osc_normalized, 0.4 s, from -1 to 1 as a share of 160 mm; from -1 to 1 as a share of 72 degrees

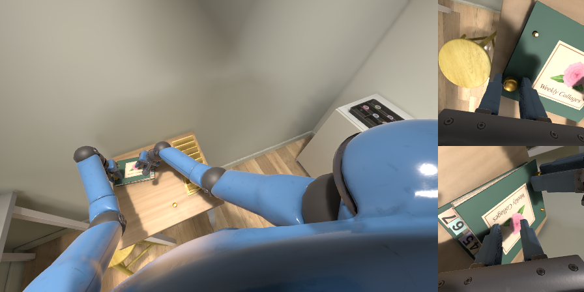R 606 218 850, 25 67 -70, 24 66 71, 31. L 588 346 842, 1 0 -100, 10 -99 0, 30. Base. Camera 94 -26 1620, 52 -20 -83, -36 -93 0

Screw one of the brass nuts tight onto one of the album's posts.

[0.000, 0.000, 0.000, 0.000, 0.000, 0.000, 0.33, 0.002, 0.001, 0.000, 0.002, 0.002, -0.102, 1.00, 0.000, 0.000, 0.000]
